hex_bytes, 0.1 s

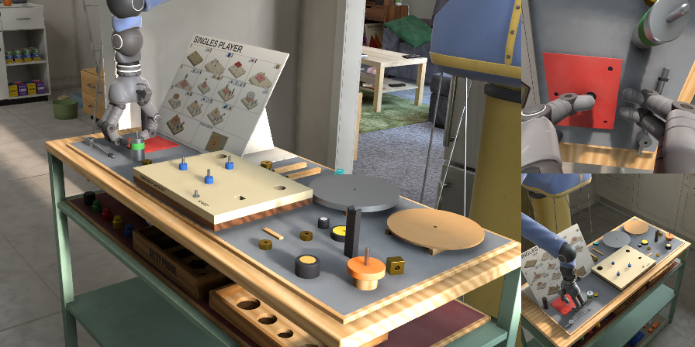R -323 478 1574, 0 100 1, -74 1 -67, 40, tips 0 -32 159, 15 30 160, -15 30 160. Base. Camera 500, 1 33 94, 100 -3 0

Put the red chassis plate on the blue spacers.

7FD7FA835800800800BC4800800800800800800800800800800800800
